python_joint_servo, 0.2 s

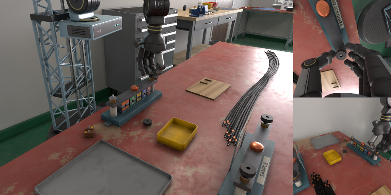R joints 1 34 -29 123 30 33 164, 530 -225 119, -4 2 -100, -80 60 5, 38, tips 0 -31 176, 30 17 175, 0 30 179, -30 19 176. Torso joints 491. Camera 812 -1106 477, -29 84 -47, 94 34 3
arm.servo_j([0.019, 0.593, -0.511, 2.148, 0.526, 0.579, 2.867])
arm.gripper.move(0.038)
arm.move_thumb(0.000, -0.031, 0.176)
arm.move_index(0.030, 0.017, 0.175)
arm.move_middle(0.000, 0.030, 0.179)
arm.move_ring(-0.030, 0.019, 0.176)
torso.move(0.491)

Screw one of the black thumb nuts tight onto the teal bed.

arm.servo_j([0.018, 0.592, -0.514, 2.149, 0.526, 0.578, 2.871])
arm.gripper.move(0.045)
arm.move_thumb(0.000, -0.036, 0.175)
arm.move_index(0.030, 0.030, 0.177)
arm.move_middle(0.000, 0.032, 0.178)
arm.move_ring(-0.030, 0.030, 0.178)
